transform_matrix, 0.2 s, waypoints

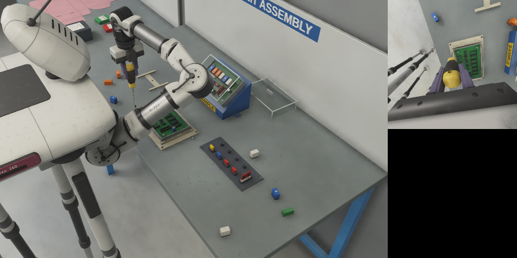R 474 256 221, 0 -1 -100, 100 -1 0, 31. Base. Camera 14 -882 1044, 40 62 -68, 83 -55 -1
matrix: 0.009 1.000 0.002 0.474 1.000 -0.009 -0.010 0.256 -0.010 0.002 -1.000 0.221; gripper: 0.031
base: 0.000 0.000 0.000

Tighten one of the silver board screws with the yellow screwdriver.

matrix: 0.009 1.000 0.002 0.474 1.000 -0.009 -0.010 0.256 -0.010 0.002 -1.000 0.222; gripper: 0.022
base: -0.049 -0.014 0.000
